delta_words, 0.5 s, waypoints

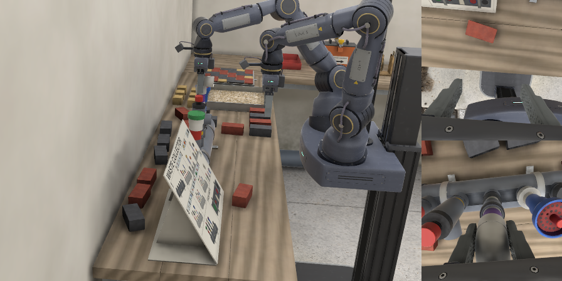R -10 559 1855, 0 100 0, 8 0 100, 39. L 208 537 1582, 0 100 0, 7 0 100, 78. Base. Camera 859, 2 38 92, 100 -5 0

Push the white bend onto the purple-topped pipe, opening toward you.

R right 1 down 31 close 10 L right 1 tipaway 0 B500500500
